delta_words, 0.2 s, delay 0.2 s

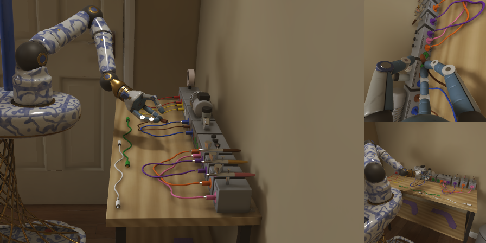R -55 542 1471, 78 35 -51, -30 94 19, 16, tips 0 -32 147, 7 3 146, -8 2 146. Base. Camera 660, 2 35 94, 100 -6 0

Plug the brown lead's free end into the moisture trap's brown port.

R right 29 down 14 away 22 tipaway 1 ccw 18 tipleft 1 close 14t500501500i490500495m507498497 B500500500
